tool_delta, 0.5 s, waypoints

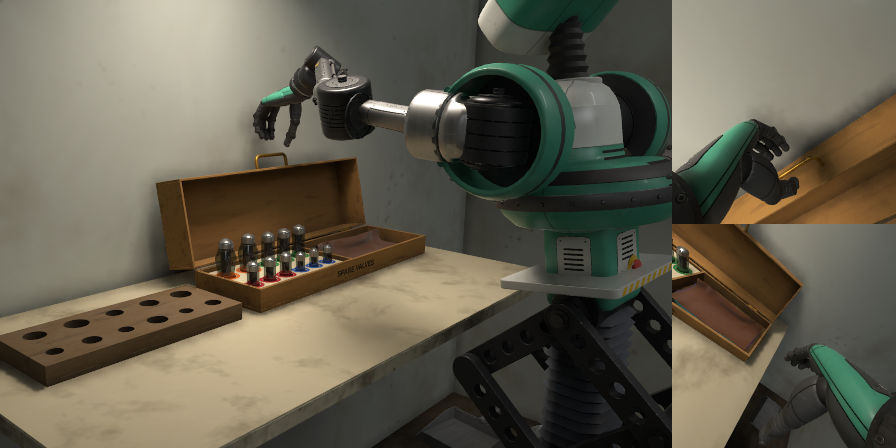R 352 229 1622, 0 100 1, -79 -1 61, 96, tips 15 -12 123, 21 106 124, 4 106 125, -13 107 122, -28 104 102. L -132 133 1562, -16 98 13, 77 21 -61, 40, tips 15 -19 124, 21 -75 126, 4 -75 125, -12 -75 122, -27 -77 109. Base. Camera 1209, 0 21 98, 100 -2 0

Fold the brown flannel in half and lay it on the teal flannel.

R526515509500500500472t500517501i500477501m500482500r500482500l501490505 L500500501500500500501t500500500l500500500 B500500500
